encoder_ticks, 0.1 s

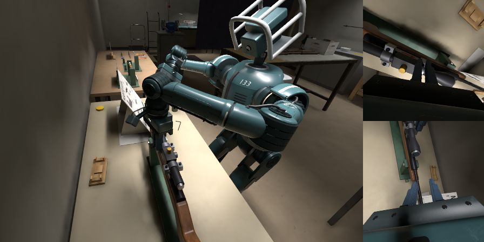R joints 87 46 -62 125 -103 73 -20, 448 -64 297, 51 51 -69, 81 -2 59, 30. L joints 107 35 -95 81 -76 96 60, 523 187 235, 0 -1 -100, 23 -97 0, 9. Torso joints 332. Base. Camera 622 625 629, -31 -77 -55, -94 33 7
3033,2574,1342,3471,875,2881,1822,30,3269,2445,962,2974,1178,3144,2731,9,332,0,0,2048

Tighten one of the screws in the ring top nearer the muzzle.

3033,2574,1342,3471,875,2881,1823,30,3272,2443,958,2973,1181,3142,2661,0,332,0,0,2048
